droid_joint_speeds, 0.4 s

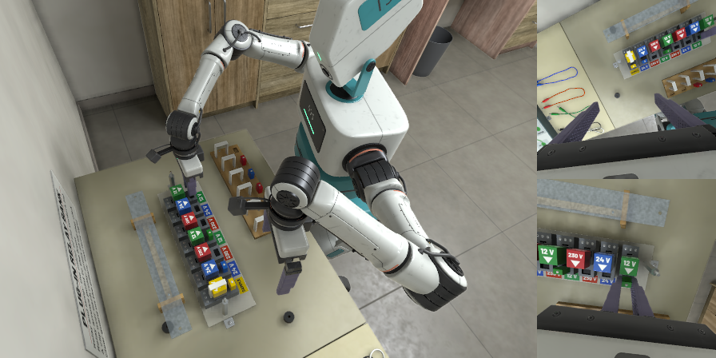R joints 113 -4 -117 66 -57 76 46, 495 46 73, 0 0 -100, 25 -97 0, 21. L joints 159 69 -124 103 -60 116 -146, 335 391 278, 0 0 -100, 0 -100 0, 128. Torso joints 217. Base. Camera 478 678 952, -20 -57 -80, -97 21 10

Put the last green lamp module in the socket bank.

[-0.05, 0.01, -0.03, 0.03, -0.04, -0.08, 0.02, 0.92, 0.00, 0.00, 0.00, 0.00, 0.00, 0.00, 0.00, 0.00, 0.000, 0.000, 0.000, 0.000]
